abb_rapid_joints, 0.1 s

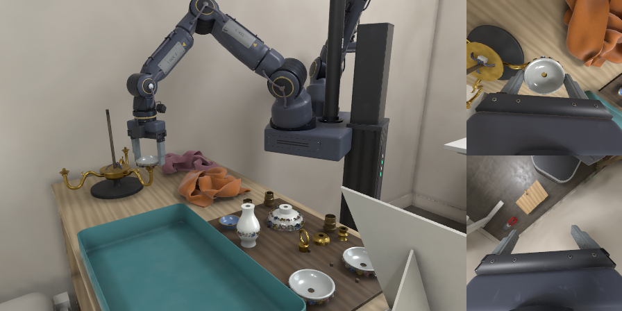R joints 49 -35 -24 120 -20 74 -9, 43 -440 346, 0 0 -100, 87 50 0, 110. L joints 8 47 -63 91 39 50 19, 362 547 124, 0 0 -100, -100 -9 0, 82. Torso joints 574. Base. Camera -380 1233 430, 51 -81 -29, -85 -53 -2
T_ROB_R: MoveAbsJ [49.3,-34.5,-23.9,119.5,-20.2,73.8,-9.1], vmax, fine, tool0;
T_ROB_R: g_MoveTo 110.0;
T_ROB_L: MoveAbsJ [8.0,47.4,-62.7,90.6,39.4,50.0,18.6], vmax, fine, tool0;
T_ROB_L: g_MoveTo 82.4;
Set_torso [573.7];
Set_base [0.0,0.0,0.0];

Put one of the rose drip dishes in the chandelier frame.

T_ROB_L: MoveAbsJ [8.3,47.7,-62.5,90.6,39.6,49.9,18.5], vmax, fine, tool0;
T_ROB_L: g_MoveTo 72.5;
